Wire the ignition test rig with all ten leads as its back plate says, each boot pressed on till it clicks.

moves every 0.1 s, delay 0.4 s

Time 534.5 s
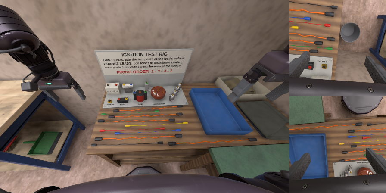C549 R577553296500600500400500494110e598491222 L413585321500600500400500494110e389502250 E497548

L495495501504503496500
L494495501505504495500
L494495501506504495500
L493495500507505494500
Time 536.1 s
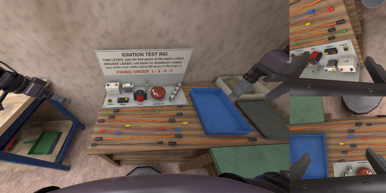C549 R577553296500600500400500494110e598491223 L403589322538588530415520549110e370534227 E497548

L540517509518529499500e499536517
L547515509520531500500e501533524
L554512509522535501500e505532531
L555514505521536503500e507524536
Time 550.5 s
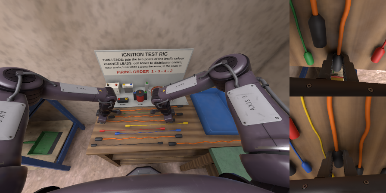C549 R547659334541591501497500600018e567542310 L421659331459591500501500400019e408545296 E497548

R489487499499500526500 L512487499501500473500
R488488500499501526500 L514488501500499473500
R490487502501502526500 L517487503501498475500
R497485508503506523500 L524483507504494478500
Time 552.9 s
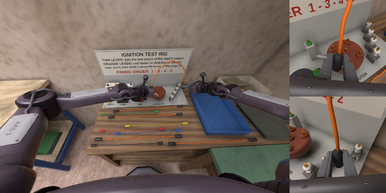C549 R576624395452548573583497556018e618556276 L517619381541548577587504452019e421567299 E497548

R489502518501501500500 L508503519
R492500510 L503502510
R497500502 L501500503
R499499499
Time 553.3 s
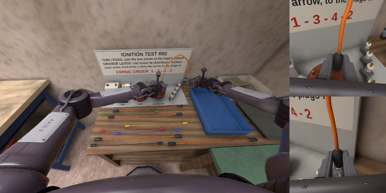C549 R580624412457542580588501548018e608561287 L532619394535542584592499461019e440570301 E497548

hold
hold
hold
hold
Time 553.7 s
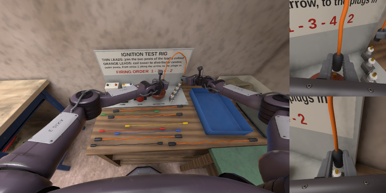C549 R578625416457542580588500547018e606562289 L534620399535542584592500461019e445571301 E497548

hold
R498497498 L497499498
hold
hold
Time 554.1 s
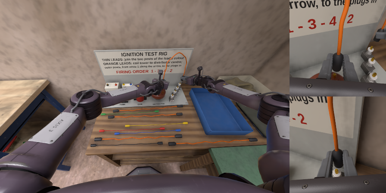C549 R577625416457542580588500547018e605562290 L534620399535542584592500461019e445571301 E497548

hold
R497506497 L499504498
R495513496 L498510497
R495516496500499499500 L498513498500499500500
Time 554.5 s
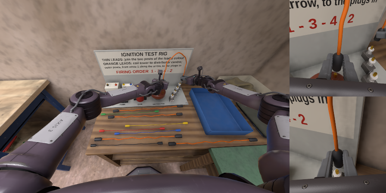C549 R577625416457542580588500547018e606562290 L534620399535542584592500461019e444571301 E497548

R496515497499499499500 L499513498
R497511498 L499512498
R498508498 L498508499
L499504498499500500500
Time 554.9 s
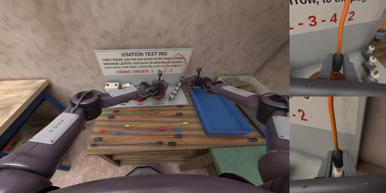C549 R576629416457542580588500547018e604565290 L534624399535542584592500461019e445572301 E497548

R499504498 L499502498499500500500
hold
hold
R498512499498500499500 L500510501
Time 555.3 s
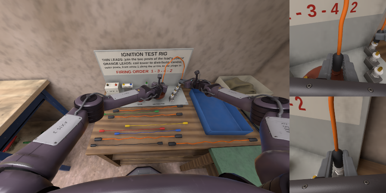C549 R576633416457542580588500548018e603567292 L534628399535542584592500462019e447574300 E497548

R497520501497500499500 L500518503498500501500
R496527502496500498500 L500525504496500502500
R495531503495500498500 L501529505
R496532503 L502529505495501502500
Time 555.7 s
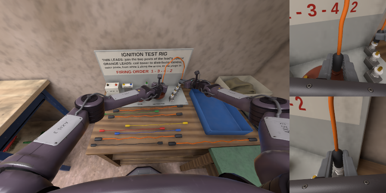C549 R576633416457542580588500548018e602568293 L534628399535542584592500462019e448575301 E497548

L502529505
hold
hold
hold
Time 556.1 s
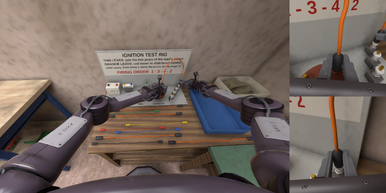C548 R577635421458541581588498547018e599572299 L535631404534541585593500463019e454577304 E497548

hold
R497512500496499500500 L500510502497501501500
R498499498498499501500 L499498499499501501500
R499496497 L499495499500501501500
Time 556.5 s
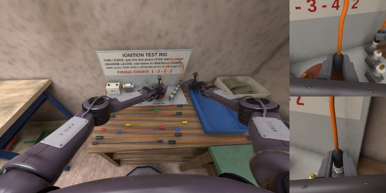C548 R577636421458542581588499547018e598573299 L535631404534542584593500463019e454577304 E497548

L499495499
hold
hold
R498496498500500500510 L498495499501500500510
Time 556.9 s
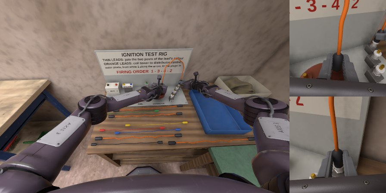C549 R576635416457542580588501547018e602568292 L533630399534543584592500462019e447575300 E497548

hold
hold
R498496497
hold
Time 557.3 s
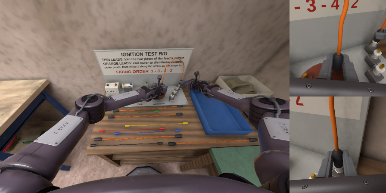C549 R576635415457543580588500548018e602568291 L533630398535543583592500462019e446575300 E497548

hold
R502500495 L498500496
R504499491 L496498491
R510496481500499499500 L492495482
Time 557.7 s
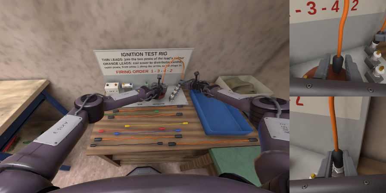C549 R575634415457542580588500548028e603567291 L533629398535542584592500462029e446574300 E497548

R515493467499498498500 L488494472499501501500
R522492455498498496500 L485493465497503504500
R526494447497497494500 L484494462496504506500
R528496444496495493500 L484496462496504506500
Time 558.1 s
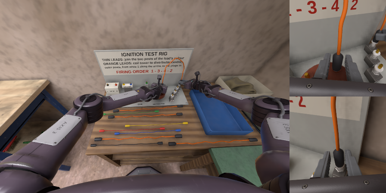C549 R577634412457543579588500548028e607566287 L532629396535542584592500462029e442574300 E497548

R529497443496495493500 L484497462495504507500
R523498444495494491500 L480498462494505508500
R512499447493493489500 L473500462493507510500e474492494
R496500451491491486500 L463503462491509514500e472488493
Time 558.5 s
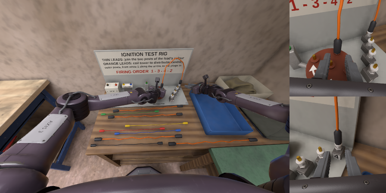C549 R588632393457549576586496551028e621557270 L526626381535548580590504458029e427571300 E497548

R481503456490489483500 L454507461488511517500e471486492
R472504460489488481500 L448509460486512518500
R470505460488487480500 L445509460486512519500
R470504460488487479500 L444508460486512520500
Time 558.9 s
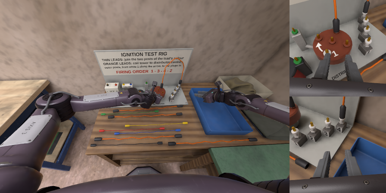C549 R596631369459561568580488559028e627553252 L516626365535560572585512449029e414568297 E497548

R470504460488487479500 L444508459486512520500
R471503460487487480500 L444507459486512519500
R471503461488488480500e492489534 L443507460486512519500e486480491
R471503461488488480500 L443507460486512520500e491467495
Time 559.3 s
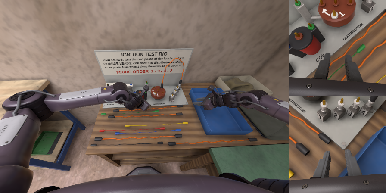C549 R585633351469581549562478575028e629552249 L494630347526581552569522431029e402561292 E497548

R472502461488487479500 L443507460486512520500e495456495
R473503462488488480500 L444507461486512520500e499459496
R475505465489489481500e464482559 L448508464487511519500e504467499
R478509469490489482500e456479559 L454511468488510517500e507475501
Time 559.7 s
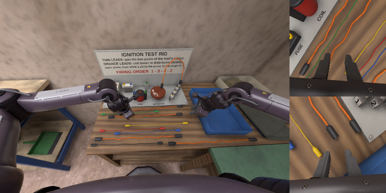C549 R572635334488595529539477589028e626549261 L470633330509595531548523415029e394551287 E497548

R482513474491490484500e449480553 L460514473489510515500e513484506
R484515477491491486500e444483547 L466516477490509514500e514495509
R486517479492492486500e439488542 L469516478490508514500
R488515481493493487500e442495534 L472515480491508513500
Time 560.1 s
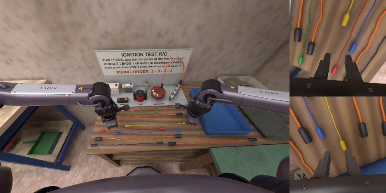C549 R561637318514598513516485597028e611541285 L447637313485598513526516405029e395536286 E497548

R490512484494494490500e453501523 L478512485494506510500
R493508489496496494500e468500513 L486508490496504506500
R497503495e483497505 L494503494498502503500
R500500498500499499500e492496502
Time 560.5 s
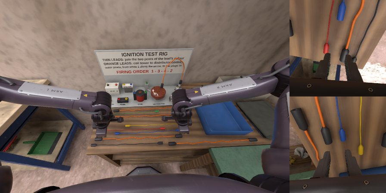C549 R555644308535594504500495600028e586535303 L433644303465594501511505401029e400536290 E497548

Re497498501
R500500499
hold
hold
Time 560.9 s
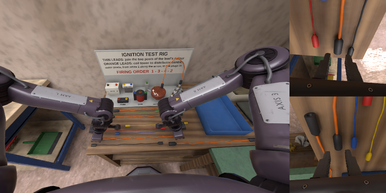C549 R553647305542591502495500600028e577535307 L428647299458591498505500400029e402537291 E497548

hold
hold
R502500499 L501500499
hold
hold
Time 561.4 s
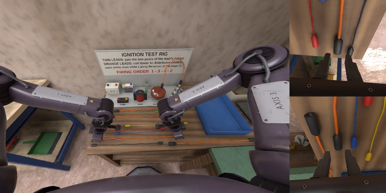C549 R553647305543590502495500600028e576535307 L428647300458591498505500400029e402538291 E497548

R500500499 L501499499
hold
R500502499 L500501499
R500510500500500501500 L498509499500501500500
R500518500 L497518500
R500519500 L497519500500501501500
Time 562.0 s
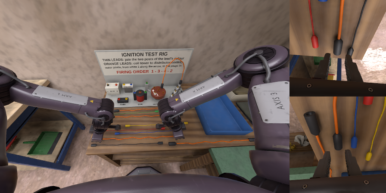C549 R553647305543590502495500600028e576535307 L428648300458591498505500400029e402538291 E497548

R500517500 L499517499
R500514499 L500514499
R500512498500500500472 L500511499500500500472
R500507499 L500506499
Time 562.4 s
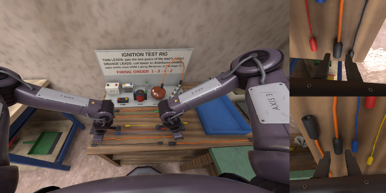C549 R553653305542591502495500600028e575539308 L427653300458591498504500400029e403542293 E497548

L500502499
R500502499
R500502499
hold
